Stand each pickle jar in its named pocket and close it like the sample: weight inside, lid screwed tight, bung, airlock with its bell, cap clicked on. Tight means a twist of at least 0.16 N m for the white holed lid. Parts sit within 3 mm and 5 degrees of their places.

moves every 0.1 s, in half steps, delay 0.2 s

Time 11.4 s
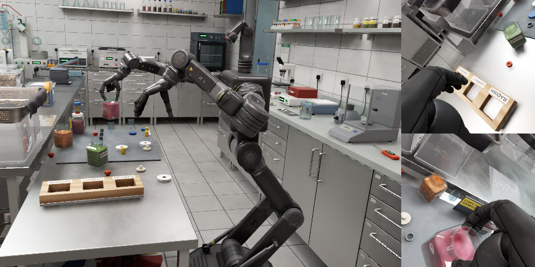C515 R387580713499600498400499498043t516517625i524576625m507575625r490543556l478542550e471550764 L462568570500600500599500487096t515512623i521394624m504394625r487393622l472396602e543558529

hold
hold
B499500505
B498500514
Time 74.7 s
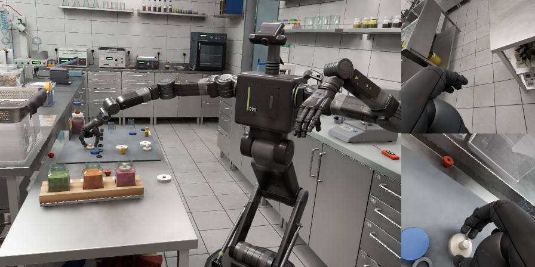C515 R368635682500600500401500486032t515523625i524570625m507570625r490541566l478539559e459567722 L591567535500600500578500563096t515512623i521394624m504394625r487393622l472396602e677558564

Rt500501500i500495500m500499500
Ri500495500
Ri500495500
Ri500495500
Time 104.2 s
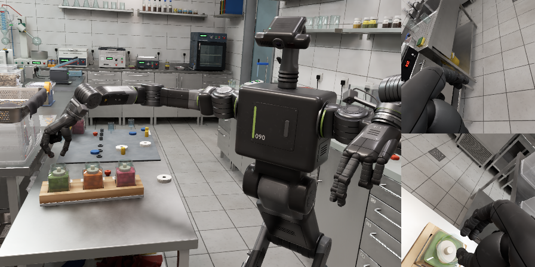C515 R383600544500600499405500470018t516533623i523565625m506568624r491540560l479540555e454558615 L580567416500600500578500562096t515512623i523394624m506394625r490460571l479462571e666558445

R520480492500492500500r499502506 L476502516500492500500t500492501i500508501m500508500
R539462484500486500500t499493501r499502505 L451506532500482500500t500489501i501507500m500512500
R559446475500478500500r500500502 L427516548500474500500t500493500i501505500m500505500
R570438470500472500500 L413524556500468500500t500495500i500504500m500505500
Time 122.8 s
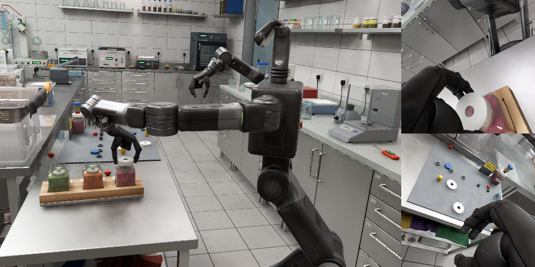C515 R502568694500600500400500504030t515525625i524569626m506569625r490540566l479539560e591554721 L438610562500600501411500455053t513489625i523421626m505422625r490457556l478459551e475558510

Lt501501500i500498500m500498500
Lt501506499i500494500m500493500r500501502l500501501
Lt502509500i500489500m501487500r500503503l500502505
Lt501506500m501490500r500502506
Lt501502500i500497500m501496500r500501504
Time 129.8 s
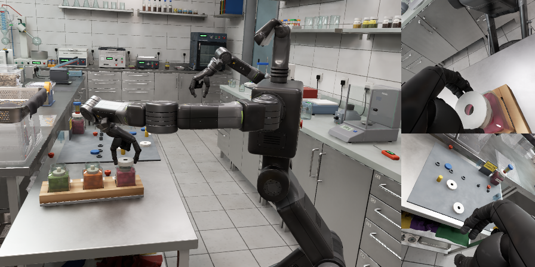C515 R502568694500600500400500504030t515525625i524569626m506569625r490540566l479539560e592554721 L437611562500600500410500455051t515486624i524420625m505421625r490457556l478458551e475556511

L501500496i500498500m500498500
Lt501501500i500497500m500497500
Lt501508499i500492500m501491500r500501502l500500502
Lt501511500i499489500m501488500r500502506l501502505
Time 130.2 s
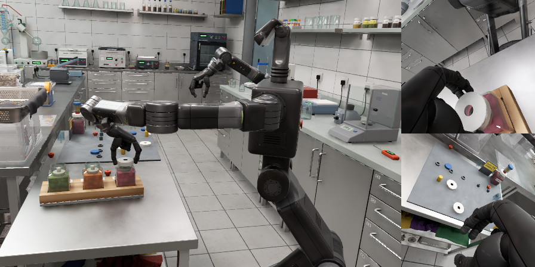C515 R502568694500600500400500504030t515525625i524569626m506569625r490540566l479539560e592554721 L437611562500600500411500455057t514490624i524418625m505418625r490457556l478458551e475556511

Lt500507500i499493500m501493500r500501504l501503504
Lt500501500i500499500m500499500r500503504l501502504
Li500502500m500502500r500502504l500500503
hold
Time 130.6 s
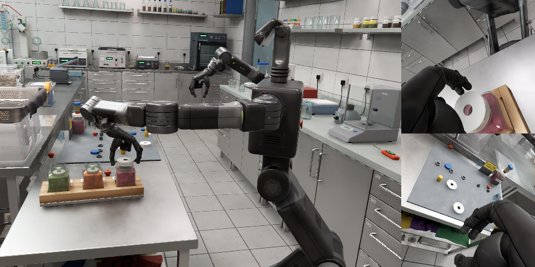C515 R502568694500600500400500504030t515525625i524569626m506569625r490540566l479539560e592554721 L437611562500600500411500455077t515499624i524407626m506407626r490459560l478460555e475557511

L501496498501474502500t500499500l500500502e505492475
L501498498501436502500r500499502
L503498495500406500500
L503498495502392499500e544496399
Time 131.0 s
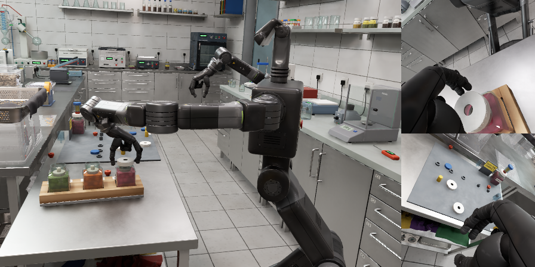C515 R502568694500600500400500504030t515525625i524569626m506569625r490540566l479539560e592554721 L437611562500600500413500450073t515497624i524409626m506409626r490461564l478460558e476556510

L501496498502390501500
L502496499502392501500
L502496501502396501500e550480426
L502496499502402501500
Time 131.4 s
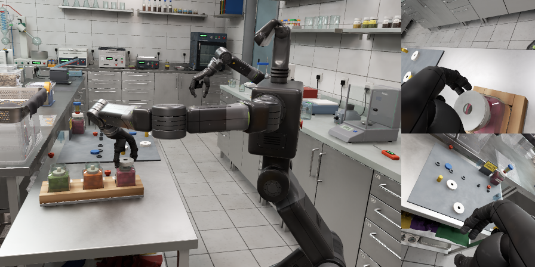C515 R502568694500600500400500504030t515525625i524569626m506569625r490540566l479539560e591554721 L437611561500600499463499407073t515497624i524409626m506409626r490460566l478461559e483555492

Re500502500 L502496499502408501500e534464460
L502498499502416499500
L502498501502422499500
L501498502500424500500
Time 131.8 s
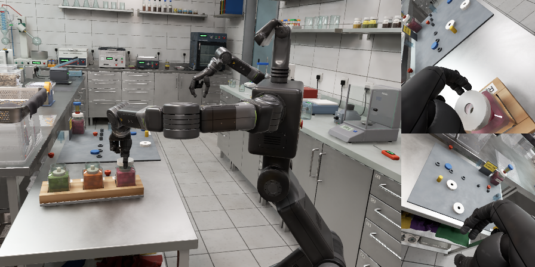C515 R502568694500600500400500504030t515525625i524569626m506569625r490540566l479539560e591554721 L437611561500600499530499404073t515497624i524409626m506409626r490460566l478461559e492550480

L500498500500424500500e500494500
L500498500500420500500
L500498500500414500500
L500498500501402502500
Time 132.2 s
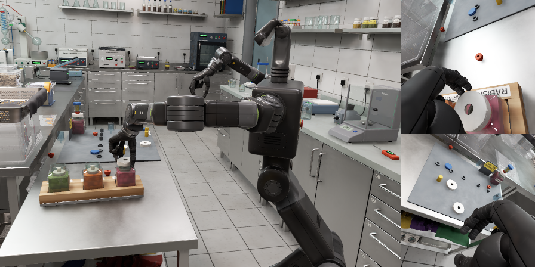C515 R502568694500600500400500504030t515525625i524569626m506569625r490540566l479539560e591554721 L437611561500600499574499432073t515497624i524409626m506409626r490460566l478461559e493546478

L498498501499394502500
L498498501498390501500e450490574
L500498500500390500500
L499500498498392501500
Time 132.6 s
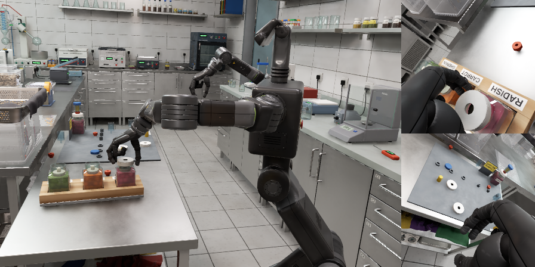C515 R502568694500600500400500504030t515525625i524569626m506569625r490540566l479539560e591554721 L437611561501600500598499480073t515497624i524409626m506409626r490460566l478461559e488546485

L502500499498418499500e465496576
L502498499498458499500
L503498497499486498500
hold
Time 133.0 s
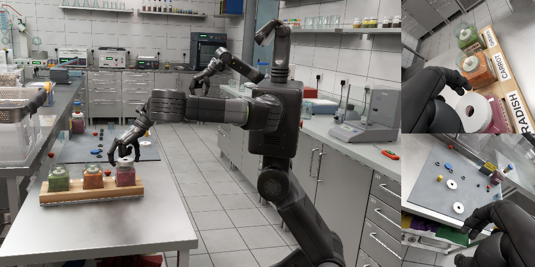C515 R502568694500600500400500504030t515525625i524569626m506569625r490540566l479539560e591554721 L437611562500600500584500555073t515497624i524409626m506409626r490460566l478461559e479546501

hold
Lt500495500i500503500m500503500
Lt500490500i500508500m500509500
Lt500487500i500511500m500512500
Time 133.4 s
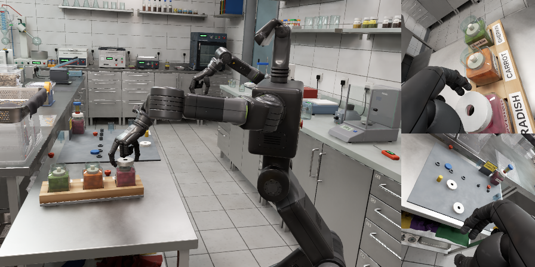C515 R502568694500600500400500504030t515525625i524569626m506569625r490540566l479539560e591554721 L437611562500600500580500560073t515497624i524409626m506409626r490460566l478461559e479545502

Lt500488500i500511500m500512500
Lt500501500
Lt501483498i499507499m500507498r500500499l501500499
Lt503464492i498515498m500515495r500500497l501500497
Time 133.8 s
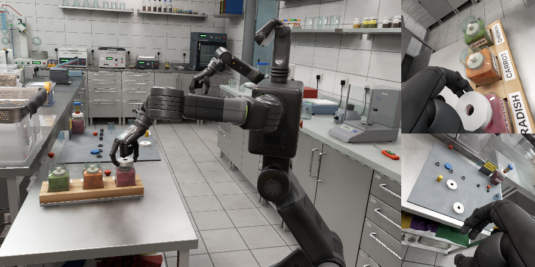C515 R502568694500600500400500504030t515525625i524569626m506569625r490540566l479539560e591554721 L437611562501600500580500560054t515488624i524418626m506419626r490460566l478461559e479545502

Lt504452485i498521496m499520493
L501498498500510500500t504454485r500500497l500500497
L499500498500546500500t504452483i498525494m499524492r500500497
L499500496500586500500t504453483m500524492r500500497l500499498
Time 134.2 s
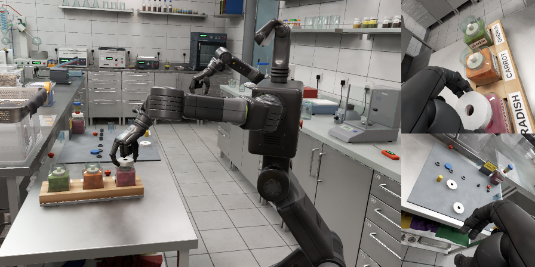C515 R502568694500600500400500504030t515525625i524569626m506569625r490540566l479539560e591554721 L437611562501600500580499560052t515486624i524420625m506420625r490460563l479461557e479545502

L501500496500608500500r500500497l501499498e546506413
L503500495500614500500
L503500497502612499500i497524495r500499497l500499498e552508423
L501500498502608501500e546496440
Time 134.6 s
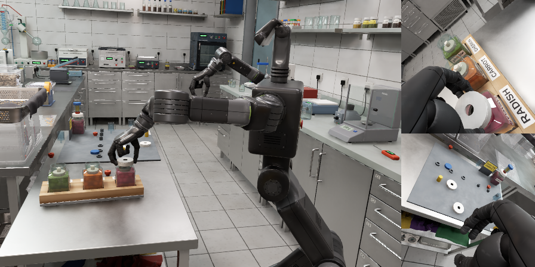C515 R502568694500600500400500504030t515525625i524569626m506569625r490540566l479539560e591554721 L437611562501600499599499517051t515486624i524420625m506420625r490460560l479460554e484546491

L501500498502598501500
L503500497502586499500r499499499l500499499
L501500498502580499500
L501500498502576499500
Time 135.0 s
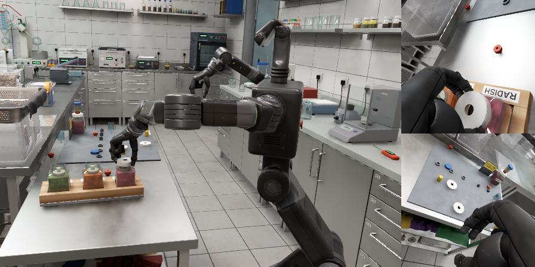C515 R502568694500600500400500504030t515525625i524569626m506569625r490540566l479539560e591554721 L437611562500600499585499447051t516485624i524420625m506420625r491459557l479459552e492546480

L499500498502576501500r500498499
L499500498500578500500e487544512
L501500498500588500500e475558527
L501500498501596498500
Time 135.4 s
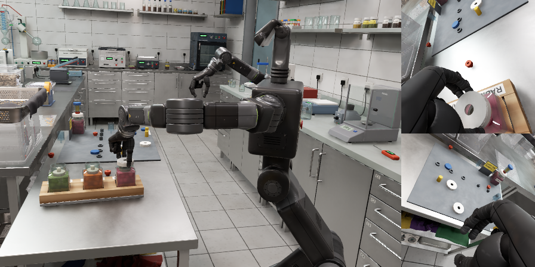C515 R502568694500600500400500504030t515525625i524569626m506569625r490540566l479539560e591554721 L437611562500600499546499411051t516485624i524420625m506420625r490458556l478458551e493548479

L501500498501604498500
L502500499499612498500
L502500499500614500500e444510597
L504500499500610500500
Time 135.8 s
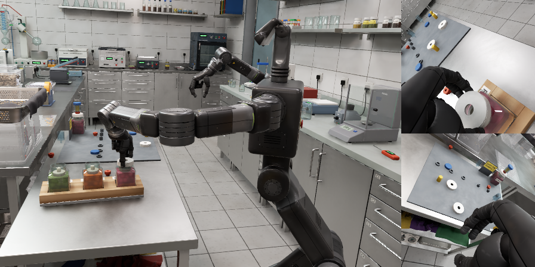C515 R502568694500600500400500504030t515525625i524569626m506569625r490540566l479539560e591554721 L437611561499600499485499401051t516485624i524419625m505420625r490457556l478458551e487557486

L503500497500576500500t500454483i498526494
L505500496499536498500
Lt492453483m502521493
Lt489453483
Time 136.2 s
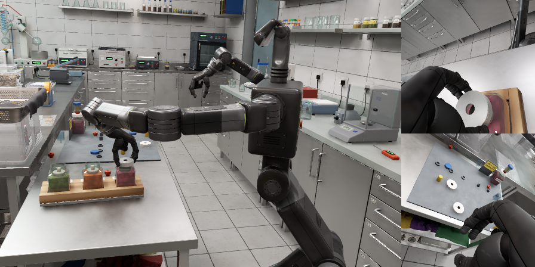C515 R502568694500600500400500504030t515525625i524569626m506569625r490540566l479539560e591554721 L436611562499600501426500432050t524485624i522419625m504422625r490457556l478458551e478559503

hold
L506500494500504500500t496473494i501515498m501512497
L507500496500502500500t499497500i500501500m500501500
Lt500501500i500499500m500499500
